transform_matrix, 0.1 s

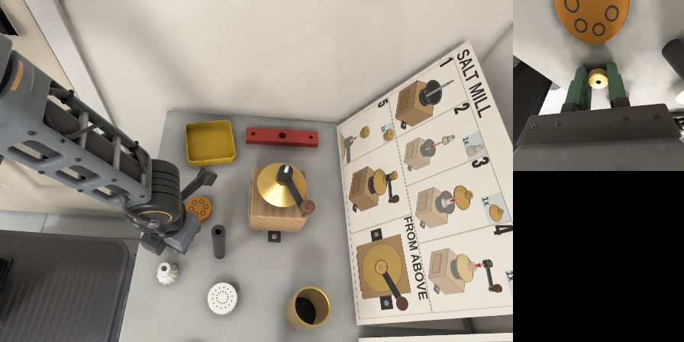R 484 76 777, 0 0 -100, 91 -41 0, 24. Camera 596 -111 1380, 5 49 -87, 100 5 8
matrix: 0.406 0.914 0.004 0.484 0.914 -0.406 -0.001 0.076 0.000 0.004 -1.000 0.777; gripper: 0.024

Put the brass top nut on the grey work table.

matrix: 0.406 0.914 0.004 0.484 0.914 -0.406 -0.002 0.076 0.000 0.004 -1.000 0.775; gripper: 0.038
